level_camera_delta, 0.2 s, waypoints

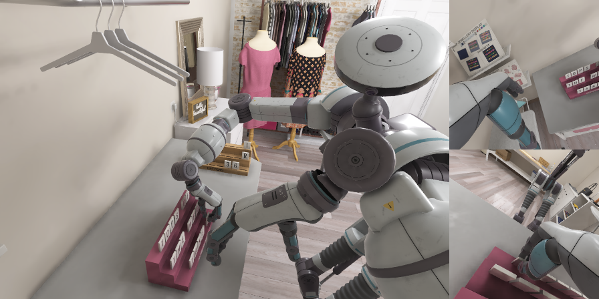R -34 820 834, -9 100 1, 97 9 -23, 3, tips 21 45 153, 30 68 154, 6 69 153. L 76 399 317, 1 100 1, 100 -1 -2, 119, tips 21 14 152, 30 -130 154, 6 -130 154. Base. Camera 894, 2 50 87, 100 -5 0

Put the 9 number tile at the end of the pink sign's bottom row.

R499502501500500500501t500500500i500501500m500501500 L499499500499499501500t500500500 B500500500
